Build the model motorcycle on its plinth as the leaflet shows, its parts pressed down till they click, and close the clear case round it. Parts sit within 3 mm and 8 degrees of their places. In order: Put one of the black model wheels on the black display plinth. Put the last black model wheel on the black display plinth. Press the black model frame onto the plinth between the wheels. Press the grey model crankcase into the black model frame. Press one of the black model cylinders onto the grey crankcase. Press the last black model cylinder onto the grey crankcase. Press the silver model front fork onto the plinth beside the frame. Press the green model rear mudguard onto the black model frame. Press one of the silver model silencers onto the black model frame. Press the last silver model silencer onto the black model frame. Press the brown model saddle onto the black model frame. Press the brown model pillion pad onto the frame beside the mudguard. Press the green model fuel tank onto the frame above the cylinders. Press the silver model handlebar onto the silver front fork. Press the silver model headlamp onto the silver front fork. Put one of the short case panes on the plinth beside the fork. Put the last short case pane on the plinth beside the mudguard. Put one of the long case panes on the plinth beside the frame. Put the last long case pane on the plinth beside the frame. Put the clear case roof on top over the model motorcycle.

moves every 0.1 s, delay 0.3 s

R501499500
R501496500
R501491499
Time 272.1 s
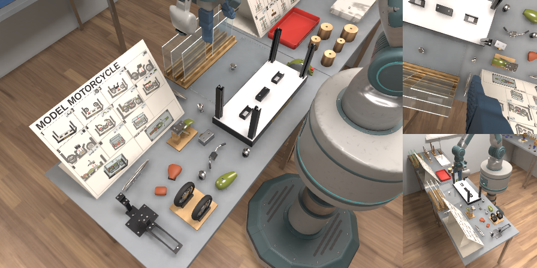C556 R501659435499600500437500422090e569538401

R501490499
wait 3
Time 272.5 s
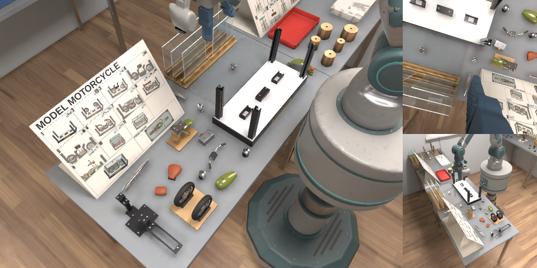C556 R501657435499600500437500422090e570538400

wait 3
R502499500
R502498500
hold
R502498499
hold
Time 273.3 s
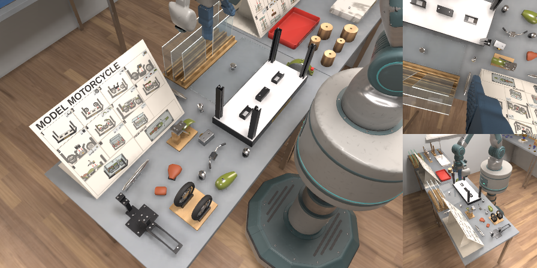C556 R501657435500600500437500422090e570538400

hold
B499501500
B492505500
B480511500
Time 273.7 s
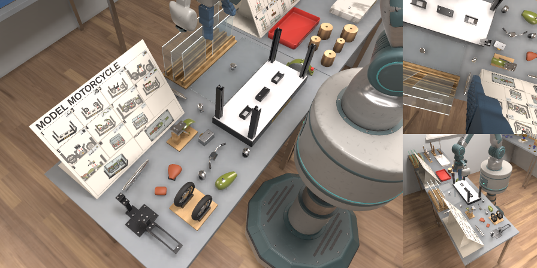C556 R501657435500600500437500422090e571538400

B468519500
B458525500
B452528500
B449529500
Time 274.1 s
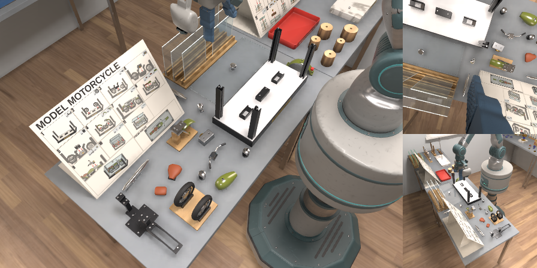C556 R502657432500600500437500422090e572538396

B451529500
B457526500
B467520501
B479512501
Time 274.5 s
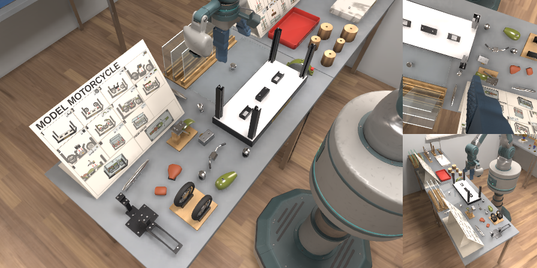C556 R511656410499600500437500422090e580538374

B491505500
hold
hold
hold
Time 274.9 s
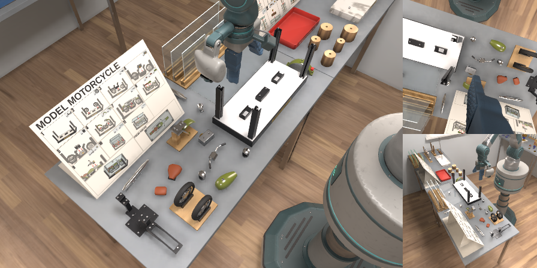C556 R516656393500600500437500422090e585538359

hold
hold
hold
R501500499500501500460
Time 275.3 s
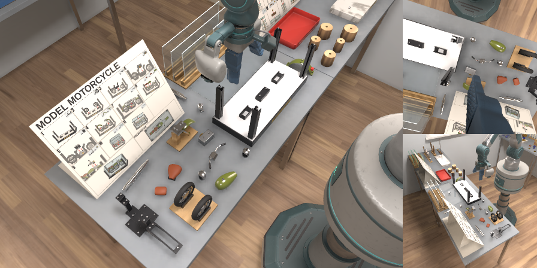C556 R516657394500600500437500422090e586538358

R498503493500505500460
R495509485500512500460
R489518472500522500500
R484526461500530500500
